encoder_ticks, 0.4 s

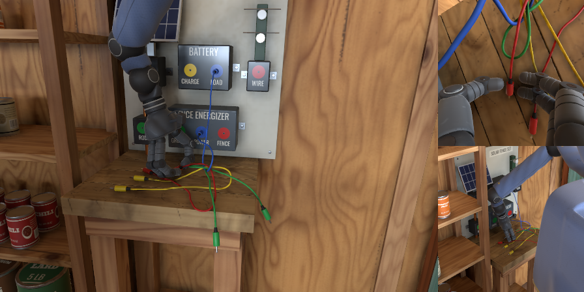R joints 104 -2 -132 89 -67 6 4, 780 14 782, 13 -32 -94, -99 7 -16, 25, tips 0 -24 158, 15 23 160, -15 23 160. Torso joints 675. Camera 160 -465 1093, 83 48 -29, 50 -86 2
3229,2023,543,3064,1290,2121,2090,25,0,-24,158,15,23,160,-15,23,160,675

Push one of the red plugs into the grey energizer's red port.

3228,2024,542,3065,1290,2119,2090,12,0,-19,158,15,15,160,-15,16,160,675
